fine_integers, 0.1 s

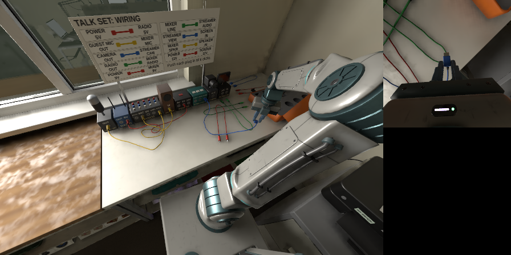R 336 -349 74, 6 -4 -100, -65 -76 -1, 18. Base. Camera -3 125 547, 62 -21 -75, -32 -95 0
33560,-34910,7353,29276,-10776,1175,1819,0,0,0

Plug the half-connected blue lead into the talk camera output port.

33640,-34933,4446,29282,-10765,1106,1573,-20,-1,-5
